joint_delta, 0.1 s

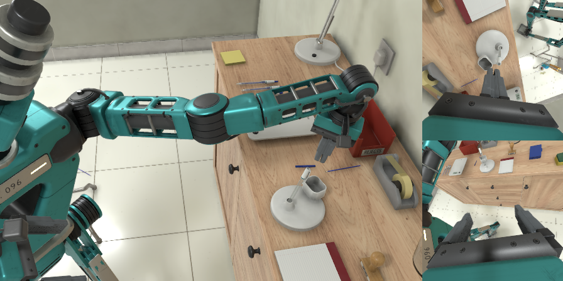R joints 76 37 -29 132 -80 90 32, 317 -50 291, 22 72 -66, 89 -42 -16, 94. L joints 105 12 89 35 75 108 -124, 508 501 188, -14 -6 -99, -95 -26 15, 3. Torso joints 71. Camera 722 -206 910, -43 57 -70, 79 61 1

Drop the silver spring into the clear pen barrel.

L492462470521465508481498
